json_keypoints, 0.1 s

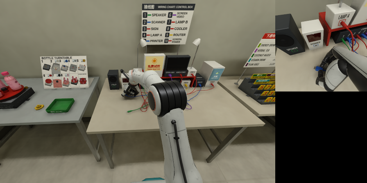R 769 228 22, -4 58 -82, 76 -51 -40, 2, tips 24 49 154, 25 82 157, 9 64 89, -14 60 79, -31 59 72. Base. Head -3 37. Camera 29 152 622, 80 -4 -60, -5 -100 0
{"arm": {"points": [773.5, 158.9, 120.0, 760.2, 233.8, 26.5, 777.3, 222.2, 17.5], "thumb": [24.0, 49.3, 154.4], "index": [25.5, 81.8, 157.1], "middle": [9.3, 64.4, 88.9], "ring": [-14.1, 60.4, 79.5], "little": [-30.9, 59.1, 72.4]}, "base": [0.0, 0.0, 0.000], "head": [-0.051, 0.644]}

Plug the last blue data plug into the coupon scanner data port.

{"arm": {"points": [781.6, 166.1, 126.6, 773.0, 234.5, 27.8, 786.5, 221.9, 20.0], "thumb": [25.3, 60.4, 150.0], "index": [27.5, 70.2, 151.4], "middle": [9.3, 64.4, 89.1], "ring": [-14.5, 60.0, 79.7], "little": [-30.3, 59.0, 72.5]}}
